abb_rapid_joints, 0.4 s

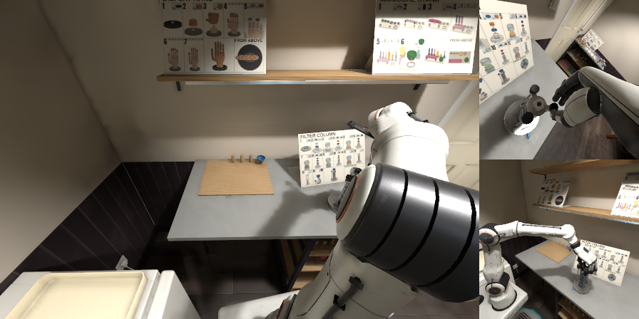R joints 47 2 96 -43 62 28, 413 -472 1128, -1 0 -100, 15 -99 0, 20, tips 21 46 177, 33 87 178, 9 87 178, -14 57 93, -30 55 85. Torso joints 469. Base. Camera 27 140 1553, 81 -14 -57, -17 -99 0
MoveAbsJ [47.3,2.3,96.2,-42.6,61.7,27.8], vmax, fine, tool0;
g_MoveTo 20.2;
Set_thumb [20.9,45.7,176.9];
Set_index [33.2,87.3,178.3];
Set_middle [8.6,87.2,178.0];
Set_ring [-13.7,56.7,93.3];
Set_little [-30.4,55.4,84.6];
Set_torso [468.6];
Set_base [0.0,0.0,0.0];

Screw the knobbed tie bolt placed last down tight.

MoveAbsJ [55.7,0.3,98.4,-12.6,50.9,-14.8], vmax, fine, tool0;
g_MoveTo 19.7;
Set_thumb [21.0,46.6,176.4];
Set_index [33.2,86.9,177.8];
Set_middle [8.6,86.7,178.0];
Set_ring [-13.7,56.8,93.0];
Set_little [-29.9,55.1,84.0];
Set_base [0.0,0.1,0.0];
